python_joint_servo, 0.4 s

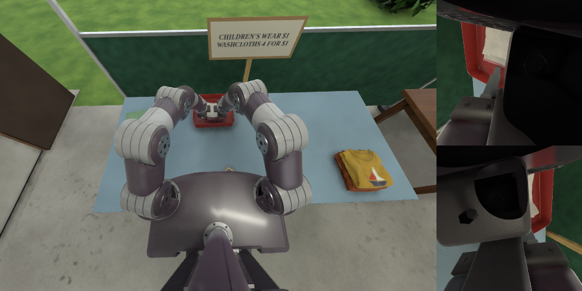R joints -18 45 45 60 -51 2 -24, 586 -29 77, 48 12 -87, 88 0 48, 38. L joints -15 41 54 51 -33 8 -44, 588 66 74, 46 -4 -89, -89 0 -46, 38. Torso joints 741. Base. Camera 3 -2 836, 42 -1 -91, -3 -100 0
right.servo_j([-0.309, 0.777, 0.778, 1.047, -0.891, 0.042, -0.412])
right.gripper.move(0.038)
left.servo_j([-0.260, 0.712, 0.944, 0.892, -0.581, 0.140, -0.765])
left.gripper.move(0.038)
torso.move(0.741)
base.move(0.000, 0.000, 0.000)

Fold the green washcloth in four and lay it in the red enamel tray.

right.servo_j([-0.311, 0.793, 0.503, 1.353, -0.828, 0.033, -0.456])
left.servo_j([-0.250, 0.636, 0.822, 1.121, -0.471, 0.135, -0.889])
